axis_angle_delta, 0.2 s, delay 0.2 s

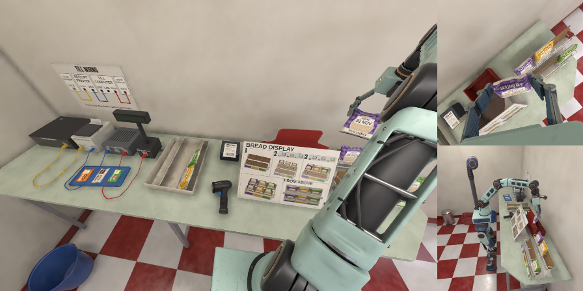R 579 -392 400, 26 -12 -96, -44 -90 -1, 90. Base. Camera 2 145 726, 71 8 -70, 12 -99 0

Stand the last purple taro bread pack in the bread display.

position: -3.8 -6.0 -8.6; rotation: -0.03 -0.09 1.00 15.3; gripper: 8.9
base: 0.0 0.0 0.0
